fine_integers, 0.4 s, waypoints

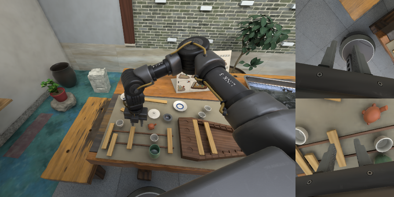R 473 -81 93, 0 0 -100, -40 -92 0, 38. L 400 430 260, 0 0 -100, 24 -97 0, 32. Base. Head -19 46. Camera 126 -25 656, 65 -22 -72, -32 -95 0
47264,-8143,9298,30736,-6471,-55,3786,39987,43043,25977,31134,3860,20,3184,0,0,0,-3229,8083

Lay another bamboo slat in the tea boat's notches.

52888,7141,7732,30772,-6471,-20,3786,39988,43048,25981,31134,3861,12,3184,-1,0,0,-3241,8082
